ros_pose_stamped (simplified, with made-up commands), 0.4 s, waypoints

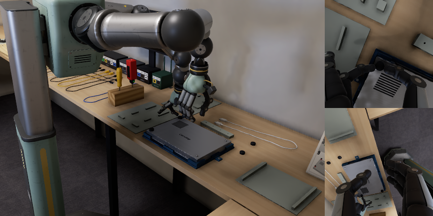R 356 -379 1032, 0 -1 -100, -100 0 0, 36, tips 0 -28 145, 23 26 146, 0 26 147, -23 26 147. L 530 -28 826, 13 17 -98, 54 -84 -7, 17, tips 0 20 129, 23 -99 132, 0 -15 131, -23 -97 134. Base. Camera -277 -1212 1532, 47 78 -42, 86 -50 2
right_pose: {position: {x: 0.3559, y: -0.3789, z: 1.0318}, orientation: {x: 0.706, y: -0.709, z: 0.001, w: 0.003}}
right_gripper: {position: 0.0355}
right_thumb: {thumb_x: 0.0000, thumb_y: -0.0275, thumb_z: 0.1449}
right_index: {index_x: 0.0230, index_y: 0.0260, index_z: 0.1465}
right_middle: {middle_x: 0.0000, middle_y: 0.0257, middle_z: 0.1469}
right_ring: {ring_x: -0.0230, ring_y: 0.0260, ring_z: 0.1469}
left_pose: {position: {x: 0.5295, y: -0.0279, z: 0.8257}, orientation: {x: -0.955, y: -0.276, z: -0.087, w: 0.062}}
left_gripper: {position: 0.0170}
left_thumb: {thumb_x: 0.0000, thumb_y: 0.0197, thumb_z: 0.1290}
left_index: {index_x: 0.0230, index_y: -0.0987, index_z: 0.1323}
left_middle: {middle_x: 0.0000, middle_y: -0.0150, middle_z: 0.1306}
left_ring: {ring_x: -0.0230, ring_y: -0.0974, ring_z: 0.1335}
base: {forward: 0.0000, left: 0.0000, turn_left: 0.000}

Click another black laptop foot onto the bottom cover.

right_pose: {position: {x: 0.3556, y: -0.3786, z: 1.0320}, orientation: {x: 0.706, y: -0.709, z: 0.001, w: 0.003}}
right_gripper: {position: 0.0350}
right_thumb: {thumb_x: 0.0000, thumb_y: -0.0277, thumb_z: 0.1447}
right_index: {index_x: 0.0230, index_y: 0.0257, index_z: 0.1464}
right_middle: {middle_x: 0.0000, middle_y: 0.0254, middle_z: 0.1469}
right_ring: {ring_x: -0.0230, ring_y: 0.0259, ring_z: 0.1469}
left_pose: {position: {x: 0.5296, y: -0.0278, z: 0.8294}, orientation: {x: -0.960, y: -0.281, z: -0.007, w: 0.001}}
left_gripper: {position: 0.0241}
left_thumb: {thumb_x: 0.0000, thumb_y: 0.0225, thumb_z: 0.1291}
left_index: {index_x: 0.0230, index_y: -0.1017, index_z: 0.1301}
left_middle: {middle_x: 0.0000, middle_y: -0.0197, middle_z: 0.1306}
left_ring: {ring_x: -0.0230, ring_y: -0.1013, ring_z: 0.1304}
